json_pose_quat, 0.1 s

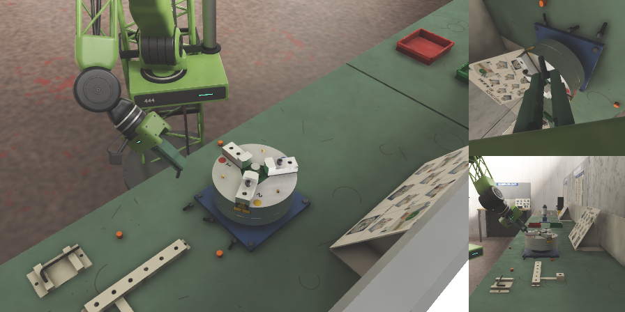R 774 4 166, 34 63 -69, -53 -48 -70, 12. Base. Camera 1393 -28 838, -68 16 -72, 20 98 2
{"arm": {"position": [0.774, 0.004, 0.166], "rotation": [0.388, -0.859, 0.329, -0.051], "gripper": 0.012}, "base": [0.000, 0.000, 0.000]}

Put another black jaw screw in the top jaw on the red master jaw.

{"arm": {"position": [0.760, 0.043, 0.167], "rotation": [0.450, -0.762, 0.466, 0.023], "gripper": 0.000}}
